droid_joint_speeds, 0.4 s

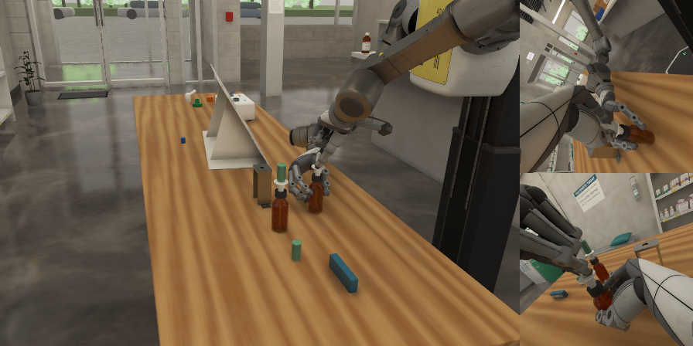R joints 26 8 -47 86 -142 29 -122, 494 243 54, -17 86 -47, 98 19 0, 31, tips 14 25 134, 25 71 135, 7 74 135, -11 72 131. L joints 82 85 -107 131 117 -16 -77, 492 244 137, 35 -15 -93, 19 98 -8, 1, tips 17 -39 134, 17 -64 135, 7 -49 68, -11 -47 60. Torso joints 760. Base. Camera 751 1196 500, -11 -92 -38, -99 12 1

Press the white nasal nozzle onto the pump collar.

[-0.01, 0.00, 0.00, 0.01, 0.00, 0.00, 0.00, 0.85, 0.000, -0.001, -0.002, 0.000, 0.000, 0.000, 0.000, 0.000, 0.000, 0.000, 0.000, 0.000, 0.02, 0.01, -0.02, 0.02, -0.03, 0.01, 0.03, 0.97, -0.002, 0.032, 0.010, -0.003, -0.027, 0.006, 0.000, 0.000, 0.000, 0.000, 0.000, 0.000, 0.002, 0.000, 0.000, 0.000]
